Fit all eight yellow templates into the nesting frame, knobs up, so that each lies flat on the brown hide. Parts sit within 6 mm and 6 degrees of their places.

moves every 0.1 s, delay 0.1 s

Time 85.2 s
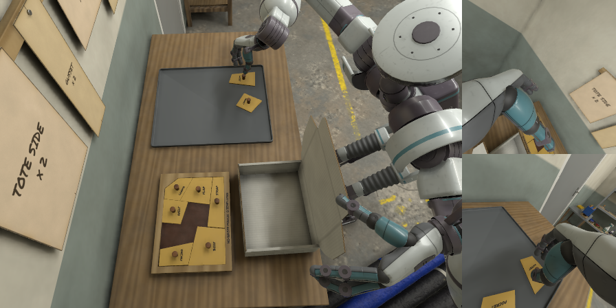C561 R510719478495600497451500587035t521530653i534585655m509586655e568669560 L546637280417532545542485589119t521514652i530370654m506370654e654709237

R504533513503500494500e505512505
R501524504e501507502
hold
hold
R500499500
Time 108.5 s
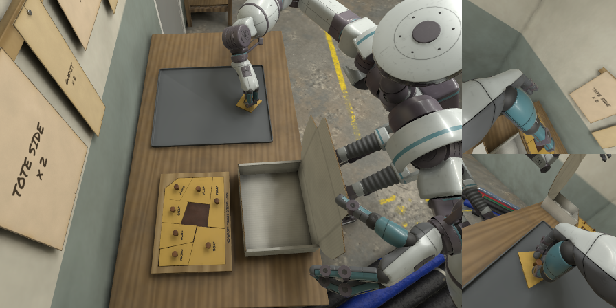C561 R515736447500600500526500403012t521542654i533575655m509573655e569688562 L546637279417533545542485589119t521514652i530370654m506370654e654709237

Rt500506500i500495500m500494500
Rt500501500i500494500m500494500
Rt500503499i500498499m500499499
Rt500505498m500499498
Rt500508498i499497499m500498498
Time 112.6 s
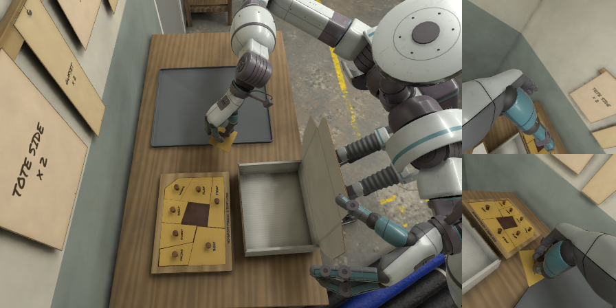C561 R489707379502600498404501470004t522546654i534572655m509568655e523656503 L546637279417533545542485589119t521514652i530370654m506370654e654708237

R488507470501520500500
R489506470501519500500
R489506470500519501500e489494451
R489507470500520501500e491494450
R489507470500520501500e493495450
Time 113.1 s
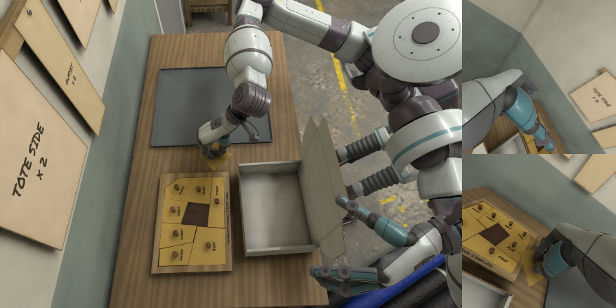C561 R483710365501600497400501502004t522546654i534572655m509568655e516654478 L546637279417533545542485589119t521514652i530370654m506370654e654708237

R489507470500519500500e495497450
R489506470500519500500
R489506470501520500500
R490506470501520501500
R490507470500519501500
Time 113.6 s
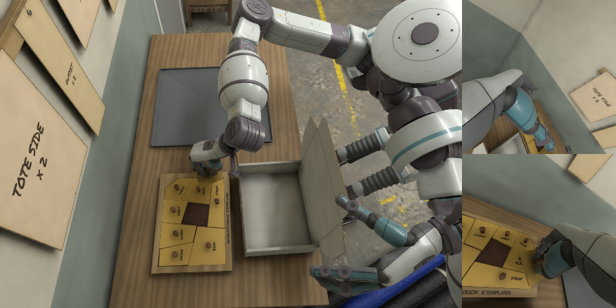C561 R477713349501600497407502538004t522546654i534572655m509568655e514654452 L546637280417533545542485589119t521514652i530370654m506370654e655708236

R489507470500519501500
R489508471500519500500e506505450
R489509471500519500500e510500447
R489510470500519501500e512504447
R489517469500517501500e512514447
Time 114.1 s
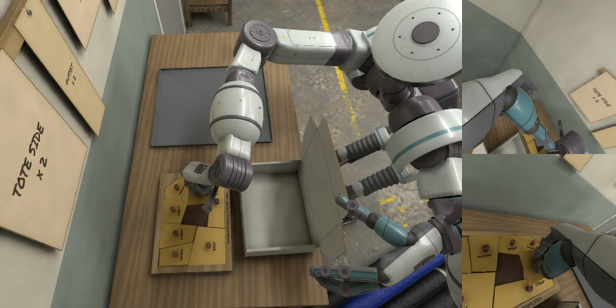C561 R471717334500600497426502567004t522546654i534572655m509568655e518657425 L546637280417533545542485589119t521514652i530370654m506370654e654709237

R489525469500513501500
R492529480500507501500
R497527492e499524489
R499516500e497514501
R500506502e498505503
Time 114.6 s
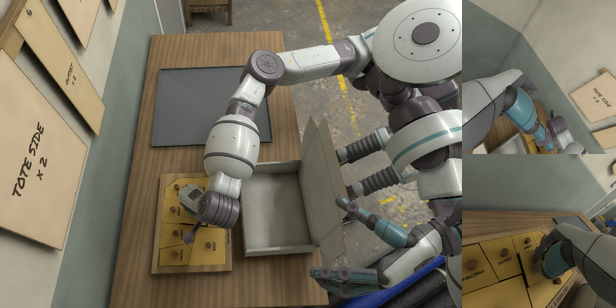C561 R467729323498600497438501578004t522546654i534572655m509568655e521668411 L546637279417533545542485589119t521514652i530370654m506370654e654709236

R500499501500500500500
hold
hold
hold
hold
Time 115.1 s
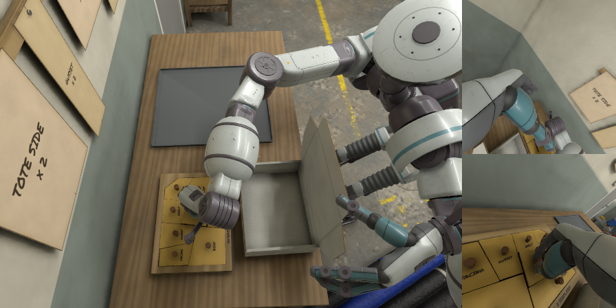C561 R467729323498600497438501578004t522546654i534572655m509568655e521668411 L546637279417533545542485589119t521514652i530370654m506370654e654709237

Rt500505499
hold
R500501500501499501500
R501502501501497502500
R501504501
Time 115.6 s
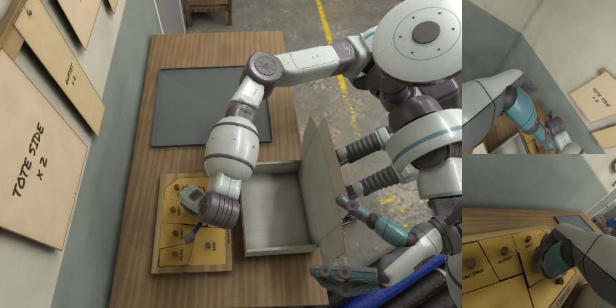C561 R467730324497600498437500578004t522545654i534572655m509568655e521668412 L546637279417533545542485589119t521514652i530370654m506370654e654709237

R500504501
R500505500
R500505499
R500505499
hold
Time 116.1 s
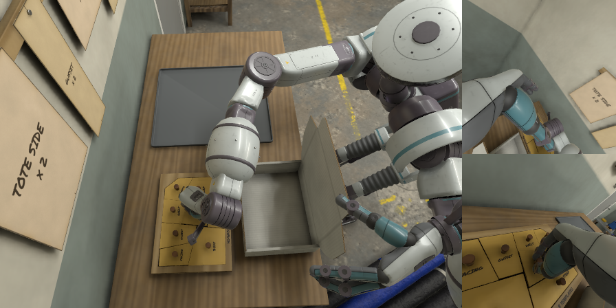C561 R467732324497600498436499577004t522545654i534572655m509568655e520669412 L546637279417533545542485589119t521514652i530370654m506370654e654709237

R500501500
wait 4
Rt500503499i500498499m500499499
R500500500t500499500i500499500m500499500
Ri500501500m500501500
Rt500499500
R500499500t500499500i500502500m500502500
